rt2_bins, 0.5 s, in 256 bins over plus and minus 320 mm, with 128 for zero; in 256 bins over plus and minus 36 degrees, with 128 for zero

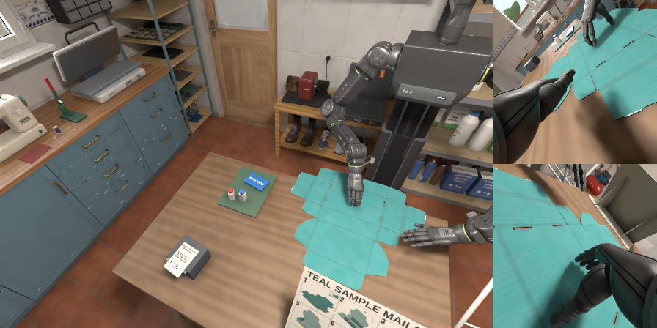R 451 -104 872, 2 1 -100, 88 47 2, 81, tips 13 -10 103, 18 89 104, 3 90 105, -11 90 102, -24 88 86. L 570 178 905, 2 -9 -100, -26 96 -9, 24, tips 50 -86 62, 22 -118 85, 3 -127 87, -14 -120 83, -32 -101 75. Base. Camera 1258 -70 1832, -55 -43 -71, -53 84 -9

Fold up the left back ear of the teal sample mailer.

0 127 128 125 128 112 128 0 128 128 128 128 128 128 128 128 128 128 128 128 128 128 128 127 140 113 128 128 128 177 127 128 128 128 127 127 128 128 128 128 128 128 128 128 128 128 128 128
